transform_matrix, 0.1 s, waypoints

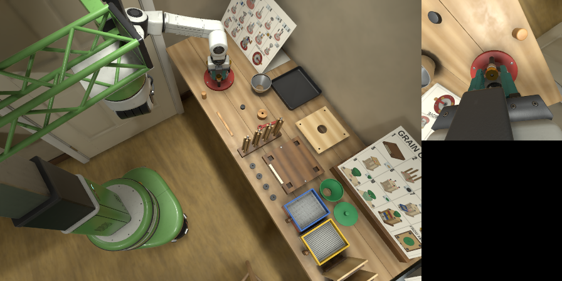R 750 128 103, 0 0 -100, -82 57 0, 36. Base. Camera 295 -491 1203, 19 32 -93, 80 -60 -4
matrix: -0.574 -0.819 -0.005 0.750 -0.819 0.574 -0.004 0.128 0.006 0.001 -1.000 0.103; gripper: 0.036
base: 0.000 0.000 0.000

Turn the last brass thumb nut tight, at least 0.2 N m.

matrix: -0.327 -0.945 -0.002 0.751 -0.945 0.327 -0.004 0.128 0.004 0.001 -1.000 0.104
base: 0.000 0.000 0.001
